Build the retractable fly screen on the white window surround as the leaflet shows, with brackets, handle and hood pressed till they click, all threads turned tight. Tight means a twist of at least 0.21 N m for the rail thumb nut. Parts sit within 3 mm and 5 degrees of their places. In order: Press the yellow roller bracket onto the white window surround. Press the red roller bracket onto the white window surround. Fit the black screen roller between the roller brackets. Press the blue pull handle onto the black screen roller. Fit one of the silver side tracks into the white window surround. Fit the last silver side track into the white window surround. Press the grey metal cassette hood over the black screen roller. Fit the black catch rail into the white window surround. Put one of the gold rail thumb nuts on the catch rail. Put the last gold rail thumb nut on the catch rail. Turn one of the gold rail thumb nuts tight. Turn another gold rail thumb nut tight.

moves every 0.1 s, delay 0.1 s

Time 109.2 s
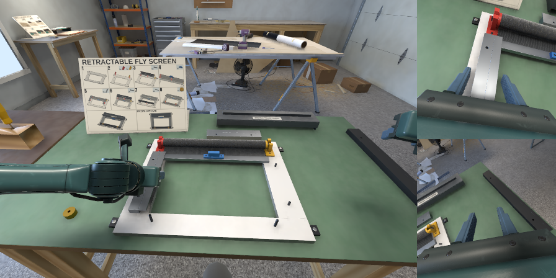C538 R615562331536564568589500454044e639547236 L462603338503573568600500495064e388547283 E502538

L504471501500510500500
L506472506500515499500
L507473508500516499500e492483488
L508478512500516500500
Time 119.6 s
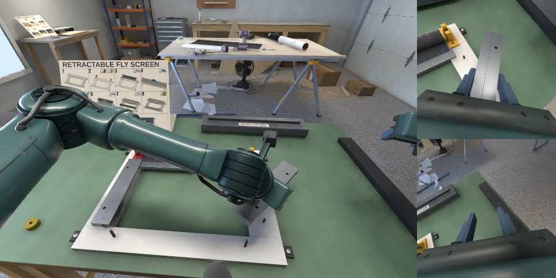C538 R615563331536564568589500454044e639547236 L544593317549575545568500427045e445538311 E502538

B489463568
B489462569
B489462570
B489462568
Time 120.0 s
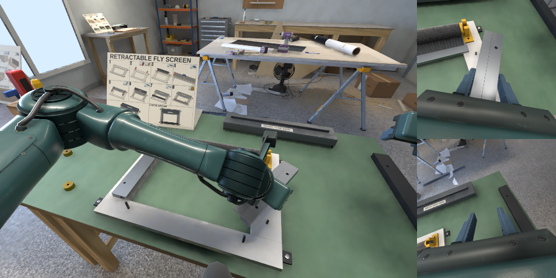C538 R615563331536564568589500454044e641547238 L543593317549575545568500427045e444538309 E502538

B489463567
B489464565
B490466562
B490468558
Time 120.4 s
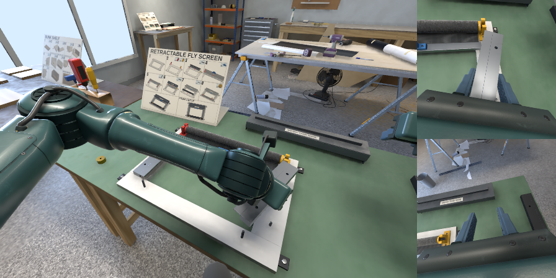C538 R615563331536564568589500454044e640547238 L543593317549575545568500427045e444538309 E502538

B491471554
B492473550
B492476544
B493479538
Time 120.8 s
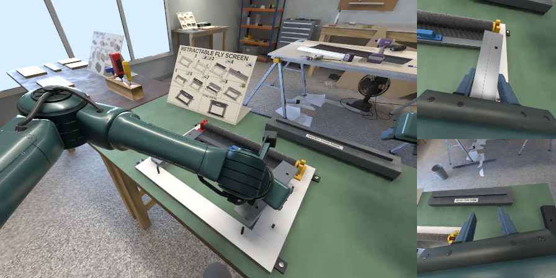C538 R615563331536564568589500454044e640547237 L543593317549575545568500427045e444538310 E502538

B494483532
B496486525
B497490518
B498494512
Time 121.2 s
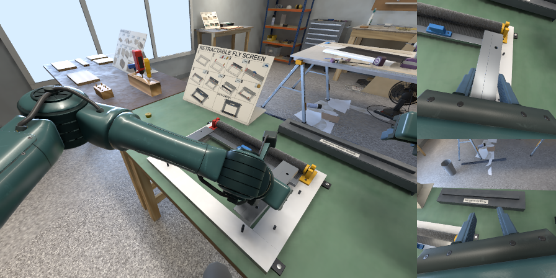C538 R615563331536564568589500454044e639547236 L543593317549575545568500427045e444538311 E502538

hold
hold
hold
hold
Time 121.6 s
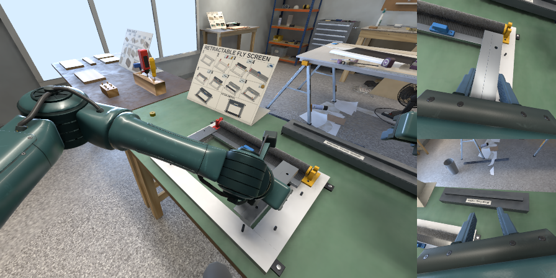C538 R615563331536564568589500454044e639547235 L543593317549575545568500427045e445538311 E502538

L499509502
L498517505
L498517505
L499513504501499500500
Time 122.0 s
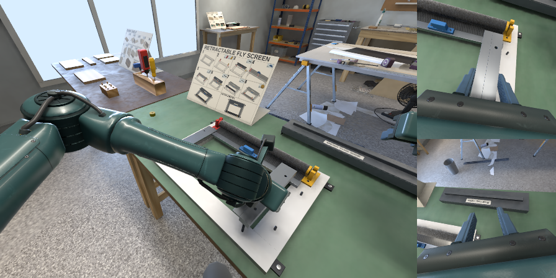C538 R615563331536564568589500454044e639547235 L543598318549575545568500427045e444542311 E502538

L499507502
hold
hold
L512501495
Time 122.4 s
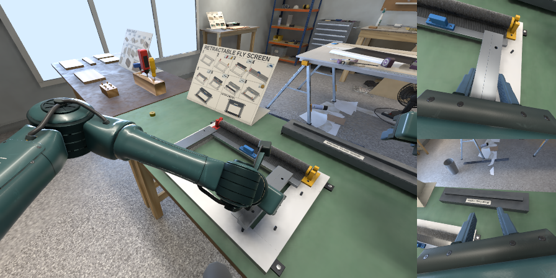C538 R615563331536564568589500454044e639547235 L543601319549574546568500427045e444544311 E502538

L523501491
L528502489500500499500e529501499
L527502490e526503498
L519504492501501499500
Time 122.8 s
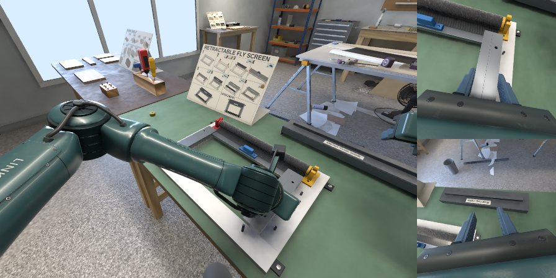C538 R615563331536564568589500454044e639547236 L552601315549574546568500427045e456545311 E502538

L510507495
L504506499
L501502500
hold
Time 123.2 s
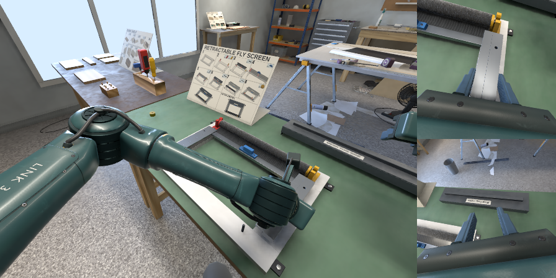C538 R615563331536564568589500454044e639547235 L557604313550574546568500427045e459547310 E502538

hold
L500501500
L500503500
L500505500
L500505500
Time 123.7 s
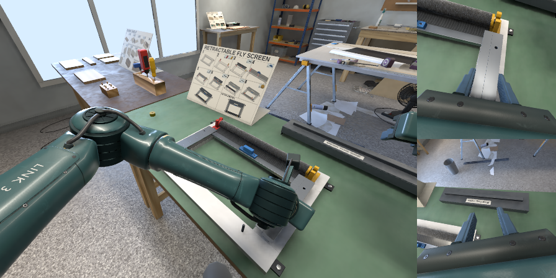C538 R615563331536564568589500454044e639547235 L557605313550574546568500426045e459548310 E502538

L500505500499500500500
L500505500
L500505500
L500505500
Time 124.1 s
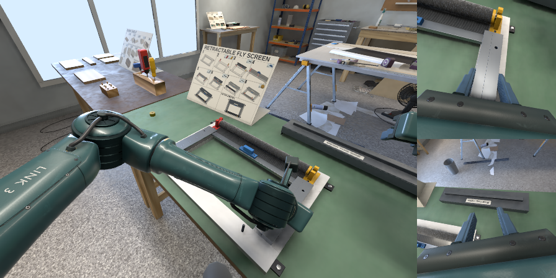C538 R615563331536564568589500454044e639547235 L557607313550574545568499426045e459549310 E502538

L500505500
L499506500
L499507500
L500500500
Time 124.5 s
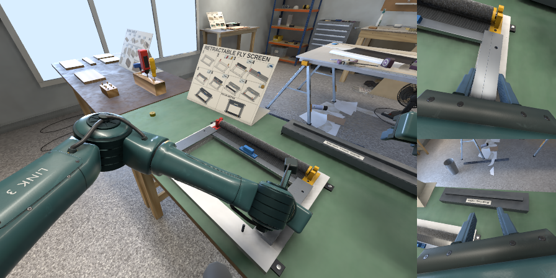C538 R615563331536564568589500454044e639547236 L557608314550574545568499426045e459550310 E502538

hold
hold
hold
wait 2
R503498508500495500500 L499500500500500501519
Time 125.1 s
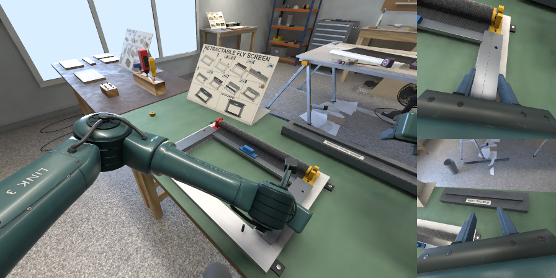C538 R615563331536564568589500454044e639547235 L557608313550574545568499426045e459550310 E502538

R505496517500490500500 L498498499
R508496523500486500500 L495486497
R508497527500483501500 L490472496
R509497528500483501500 L482461498500500499500
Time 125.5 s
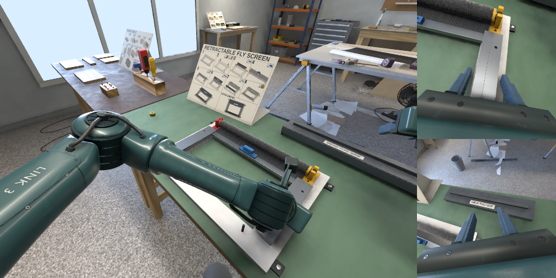C538 R618561339524565573595500469044e639547236 L555603313549574545568500427064e456546311 E502538

R509498529500483500497e500508507 L476456501501500499500e473472502
R508500529500482499500e495519519 L472455504e469469500
R508501527500482499500 L471455504501500499500e468471497
R507508523499483500500 L471456504e466474495
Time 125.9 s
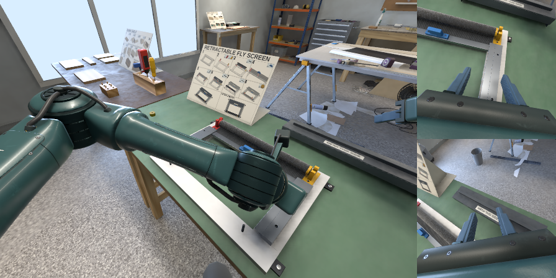C538 R622561352503565576600500497041e637556245 L544584313550573547568500427064e443534311 E502538

R507509520499483500500 L469456504500500499500e464476492
R505514517499482500500 L466458505501500499500e460478489
R503519515500483499500 L463463506501500499500
R502523511500483499500 L458469506
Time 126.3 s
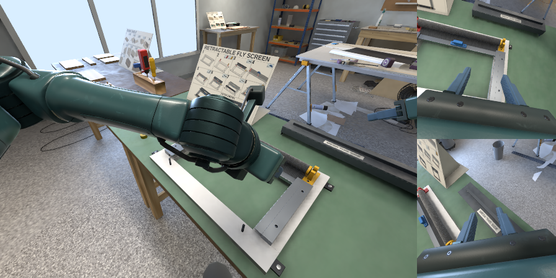C538 R624566360482567572597501524041e633561253 L530565316551571548568500427064e425524306 E502538

R501527508500482499500 L453475507501500499500
R501529507500482499500 L450483508e445501473
R501529507499483499500 L448490508501500499500e447507468
R502528506499484499500 L447495508e447512463
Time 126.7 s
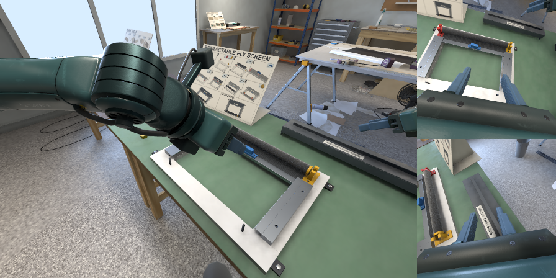C538 R625577364466567566589500546041e631565258 L511556318552570549568500427064e408524298 E502538

R501526505500485499500 L447499508500500499500e450515458
R501520504500488499500 L448500508501500499500
R501514503500492499500 L447500508501500499500
R500507501500496500500 L447499507
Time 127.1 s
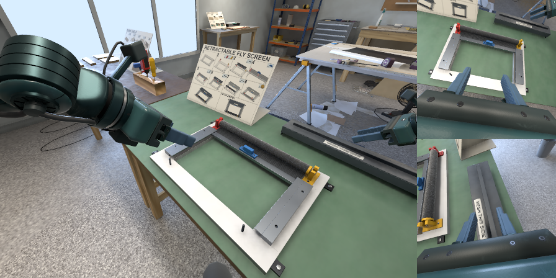C538 R625589366452568555575500566041e625567268 L485555322554568550568500427064e382533274 E502538

L448499507501500499500
L448500508
L447501508501500500500
L448502507501500499500
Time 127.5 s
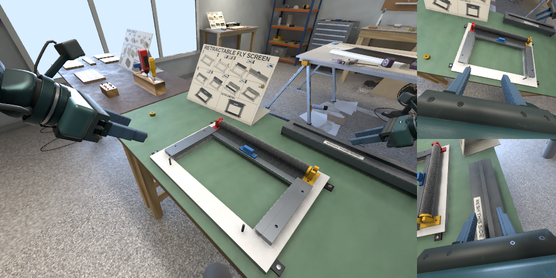C538 R625590367450568554574500568041e624567268 L464555325554567550568500427064e374537257 E502538

L448503508
L448504508501500500500
L448505508501500500500
L449506507501500499500
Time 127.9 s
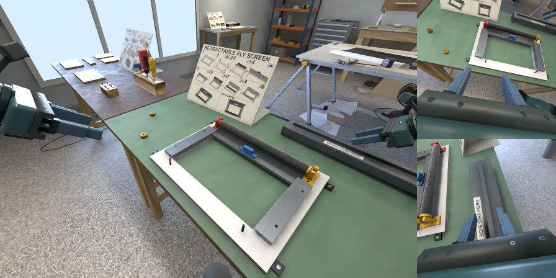C538 R625590366450568554574500568041e624567268 L438556329555566551568500427064e370541237 E502538

L453507506
L463506505501500500500
L476504504
L488502502
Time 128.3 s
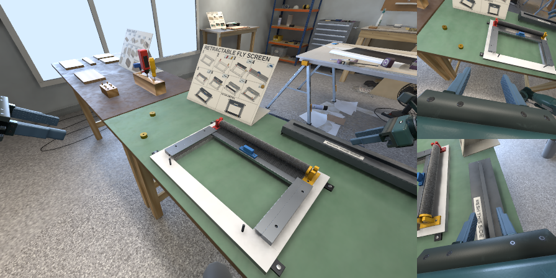C538 R625590366450568554574500568041e624567268 L420559332556565552568500427064e370541232 E502538

L496501501500500500500
hold
hold
R496509505
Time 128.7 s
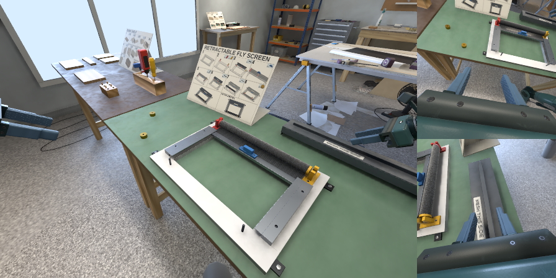C538 R625590366450568554574500568041e624567268 L417559332556564552568500427064e370541232 E502538

R493518510499500500500
R493519510
R495515506
R498509502
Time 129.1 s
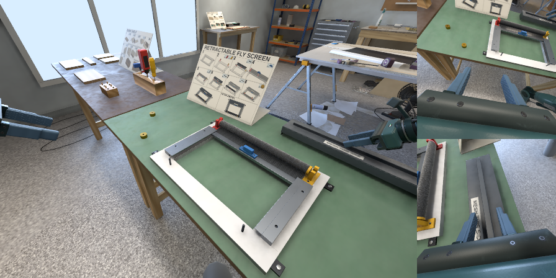C538 R623597370450568554574501568041e621569271 L418559332556565552568500427064e370541232 E502538

hold
hold
R500501500500501500460
hold
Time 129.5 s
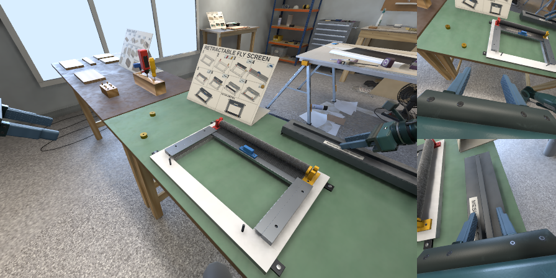C538 R622598370451568554574500567037e621569271 L418559332556565552568500427064e370541232 E502538

hold
hold
hold
hold
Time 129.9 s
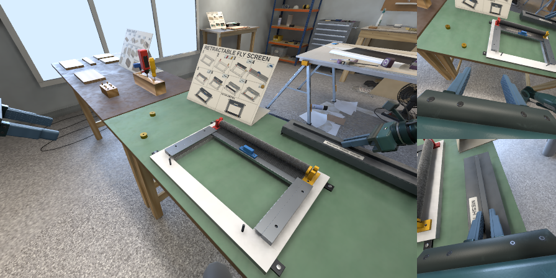C538 R622598370451568554574500567013e621570271 L418559332556564552568500427064e370541232 E502538

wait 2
R495489497
R490476492
R481468484500499500500
R472469476
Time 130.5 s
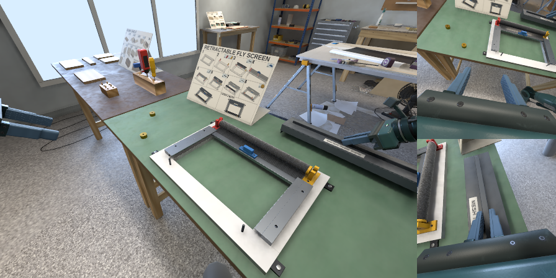C538 R619591368451568554574500567013e625569266 L418559332556565552568500427064e370541232 E502538

R466472474
R462473475500499501500
R458478480 L500500500
R454484486500499501500e501502495
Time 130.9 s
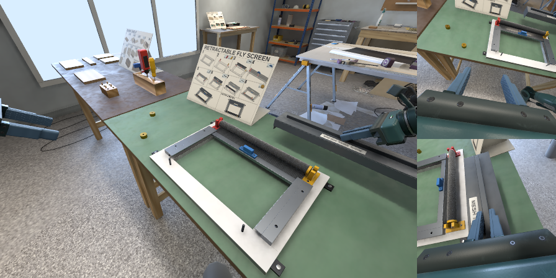C538 R604580357451569554574500567013e631567256 L418559332556565552568500427064e370541232 E502538

R451490493 Le499502501
R450495498
R450498503 L500500500
R450500507501499501500
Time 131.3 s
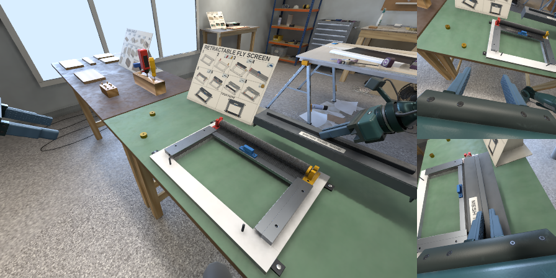C538 R582576354451569554574500567013e628570260 L418559332556565552568500427064e370541232 E502538

R452502514
R454503521500499500500
R461505527
R467505529
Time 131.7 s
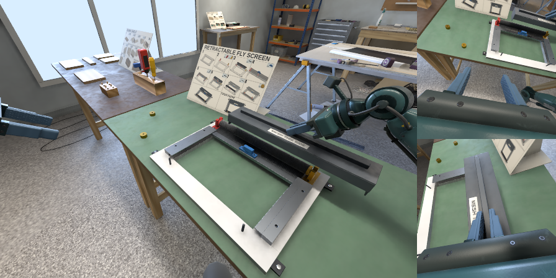C538 R561577362450569553573501568013e617574274 L418559332556565552568500427064e370541232 E502538

R477504525501499500500
R487503518
R495502509
R499500503
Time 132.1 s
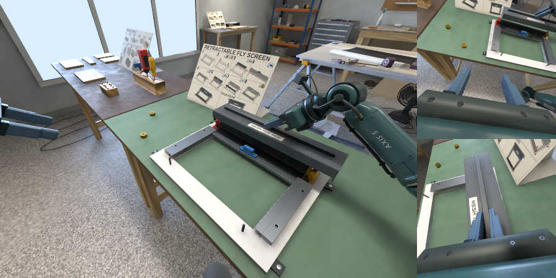C538 R552579371450568553572500569013e610574282 L418559332556565552568500427064e370541232 E502538

hold
hold
R495501508500501500500
R490503514500502500500
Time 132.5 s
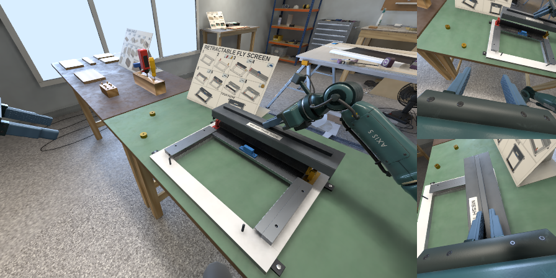C538 R552579372450568553573500569013e610574282 L418559332556565552568500427064e370541232 E502538

R491507512
R495508506
R499505502
hold
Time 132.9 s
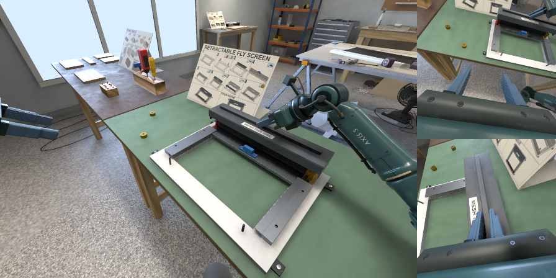C538 R549582377450568554574500568013e606574285 L418559332556565552568500427064e370541232 E502538

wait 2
R500501500
R500503499
R500504499
R500505500
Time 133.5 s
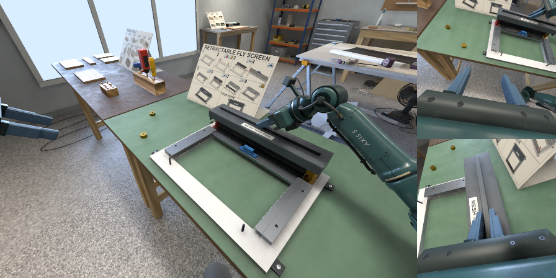C538 R549583377450568554574500568013e606575284 L418559332556565552568500427064e370541232 E502538

R500505500
R500505500
R500505500
R500505499
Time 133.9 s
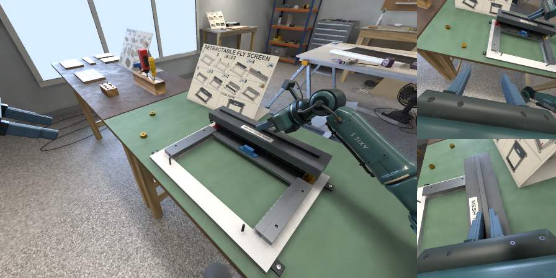C538 R549586377451568554574500568013e606576284 L418559332556565552568500427064e370541232 E502538

R500504499
R500504500
R500505500
R500505500
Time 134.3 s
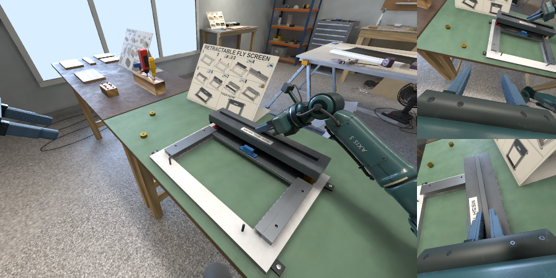C538 R549588377451568554574500568013e606577283 L418559332556565552568500427064e370541232 E502538

R500505500
R500505500
R500504499
R500504499
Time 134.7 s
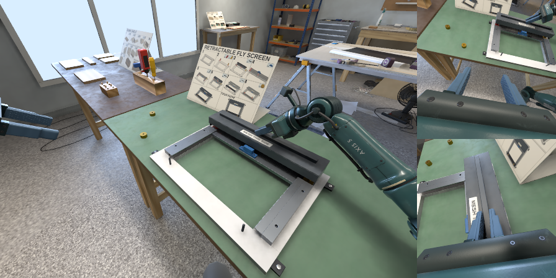C538 R549590377451568554574500568013e606578283 L418559332556565552568500427064e370541232 E502538

R500505500
R500505500
R500505500
R500505500
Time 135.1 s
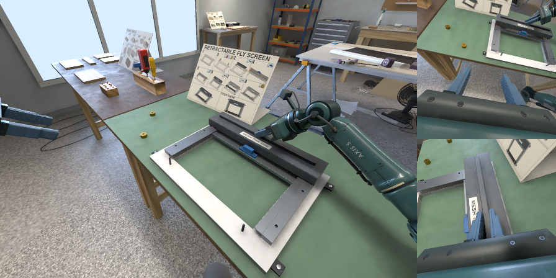C538 R549593377450568554574500568013e606579282 L418559332556565552568500427064e370541232 E502538

R500505499
R500506499
R500508499
R500510499
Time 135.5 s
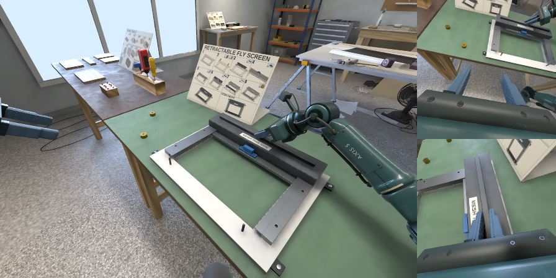C538 R549594377450568554574500568013e606579282 L418559332556564552568500427064e370541232 E502538

R500513499
R500515499
R500517499
R500520499
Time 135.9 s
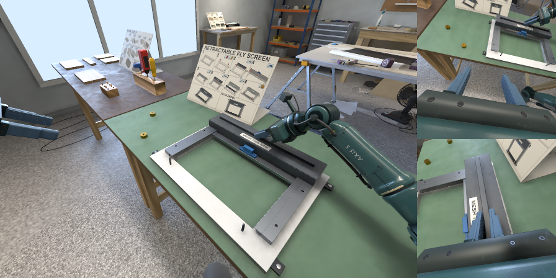C538 R549594377450567555574499568013e606580282 L418559332556564552568500427064e370541232 E502538

R500521499
R500524499
R500502500498500499500
hold
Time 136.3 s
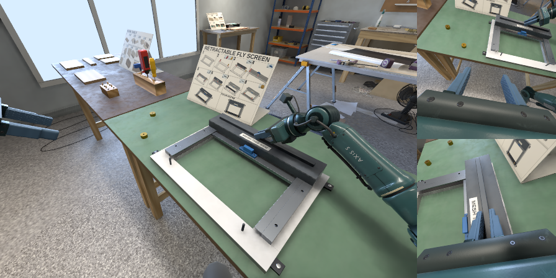C538 R549594377449566555574500568013e606580281 L418559332556564552568500427064e370541232 E502538

hold
hold
hold
hold
R500500500500500500500
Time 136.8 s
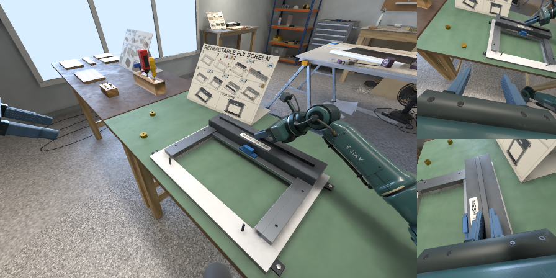C538 R549594377449566555573500568013e606580281 L418559332556565552568500427064e370541232 E502538

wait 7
R500500500500500500519
hold
hold
hold
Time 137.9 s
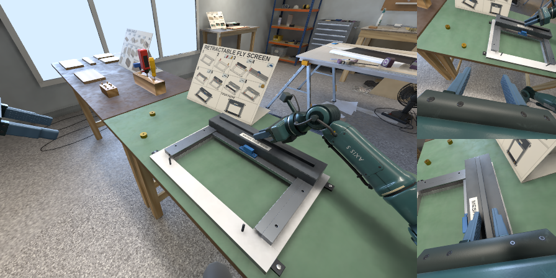C538 R549594377449566555573500568032e606580281 L418559332556565552568500427064e370541232 E502538

R502498499499500499500
R507489495498501499500
R516480491498502499500
R530479488499506499500
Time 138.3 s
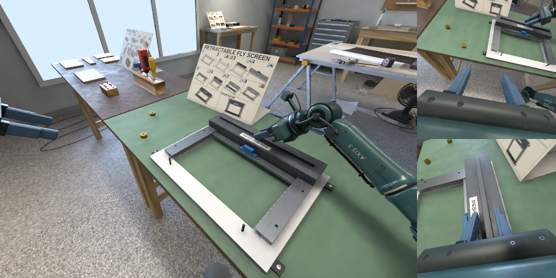C538 R550592376450568554574500567032e607578281 L418559332556565552568500427064e370541232 E502538

R542485486500509500500
R548491485500510500500
R549494485500510500500
R549497485500510500500
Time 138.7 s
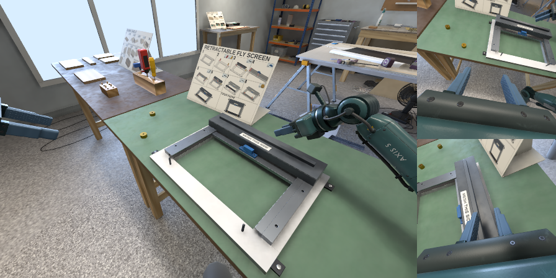C538 R570584369459568560583500556032e620574269 L418559332556564552568500427064e370541232 E502538

R549499485500511500500
R549501485499511500500
R550503484499510500500
R549507484500510499500
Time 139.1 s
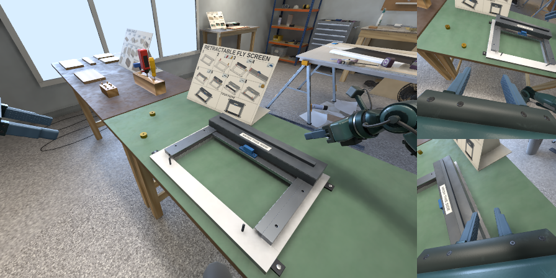C538 R592584362469568566591500542032e630569255 L418559332556564552568500427064e370541232 E502538

R548510485500511499500
R545514485500510500500
R540517487500509500500
R530515490500507499500
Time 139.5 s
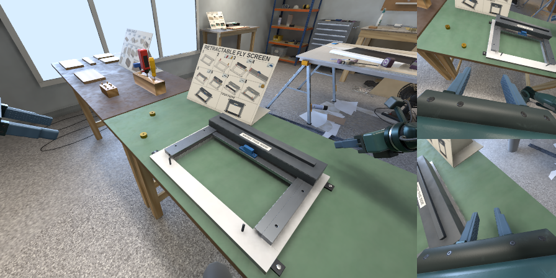C538 R610588356479568570596500529032e635563245 L418559332556564552568500427064e370541232 E502538

R519511494500505499500
R510506497
R503502499500501500500
hold
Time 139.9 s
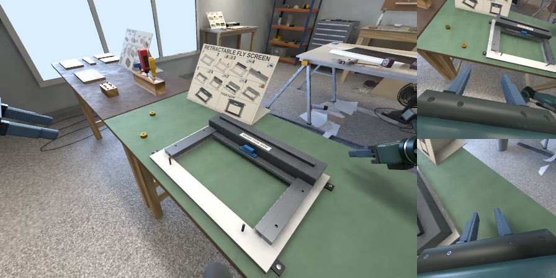C538 R620593353485568571598499522032e637559239 L418559332556565552568500427064e370541232 E502538

hold
hold
B500502498
B501505496
B501509493
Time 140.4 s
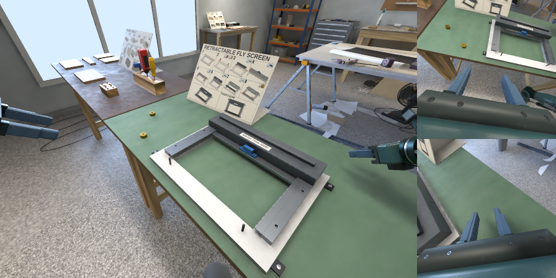C538 R619593353485568572598499521032e636559239 L418559332556565552568500427064e369541232 E502538

B502513490
B502516486
B503519484
B503522482
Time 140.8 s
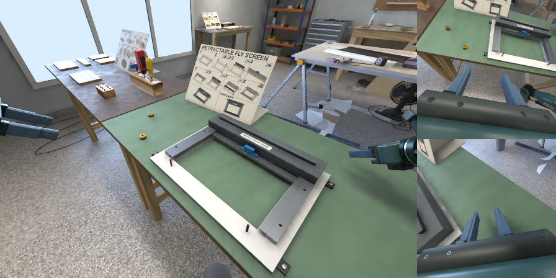C538 R619593353485568571598499521032e636559239 L418559332556565552568500427064e369541233 E502538

B503525479
B504527477
B504530475
B505532474
